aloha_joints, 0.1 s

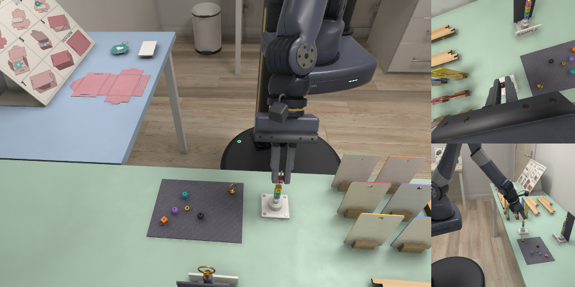R joints 34 38 101 42 14 122, 505 -254 114, 50 -15 -85, -26 -97 1, 12. Torso joints 480. Camera 819 -419 566, -69 9 -72, 18 98 -4
[0.588, 0.669, 1.762, 0.736, 0.238, 2.138, 0.11, 0.480]

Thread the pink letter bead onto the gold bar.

[0.587, 0.706, 1.767, 0.862, 0.210, 2.009, 0.24, 0.480]
